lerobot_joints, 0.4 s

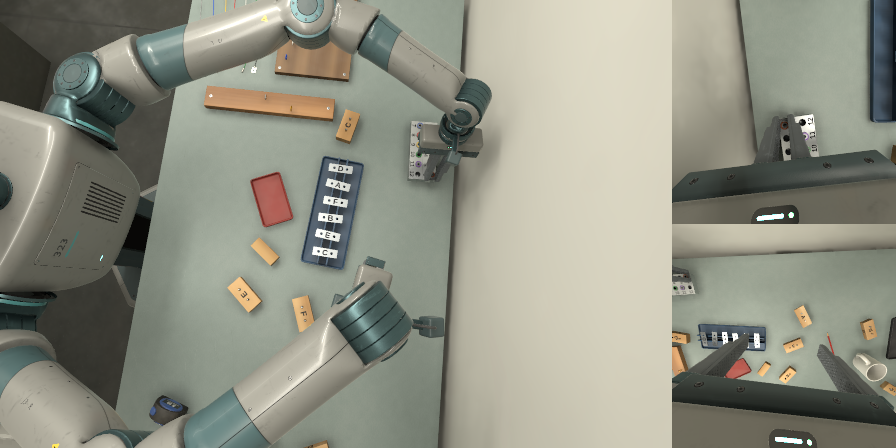R joints 120 7 -102 64 -60 97 -125, 665 -6 1085, 0 0 -100, 0 -100 0, 128. L joints 101 37 -114 56 121 -74 -66, 774 355 839, 5 -25 -97, -98 -21 0, 15. Torso joints 566. Base. Camera 613 16 1779, -4 16 -99, 96 29 1
{"right_j1.pos": 120.2, "right_j2.pos": 7.5, "right_j3.pos": -101.8, "right_j4.pos": 63.7, "right_j5.pos": -60.1, "right_j6.pos": 96.8, "right_j7.pos": -125.1, "right_grip.pos": 100, "left_j1.pos": 101.2, "left_j2.pos": 37.4, "left_j3.pos": -114.2, "left_j4.pos": 55.7, "left_j5.pos": 121.1, "left_j6.pos": -74.1, "left_j7.pos": -65.6, "left_grip.pos": 12, "t1.pos": 565.6, "forward.pos": 0.0, "left.pos": 0.0, "turn_left.pos": 0.0}

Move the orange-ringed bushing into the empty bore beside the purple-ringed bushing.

{"right_j1.pos": 120.2, "right_j2.pos": 7.4, "right_j3.pos": -101.8, "right_j4.pos": 63.7, "right_j5.pos": -60.1, "right_j6.pos": 96.8, "right_j7.pos": -125.0, "right_grip.pos": 100, "left_j1.pos": 103.2, "left_j2.pos": 38.8, "left_j3.pos": -113.6, "left_j4.pos": 58.7, "left_j5.pos": 120.4, "left_j6.pos": -75.4, "left_j7.pos": -63.6, "left_grip.pos": 6, "t1.pos": 565.6, "forward.pos": 0.1, "left.pos": 0.0, "turn_left.pos": 0.0}
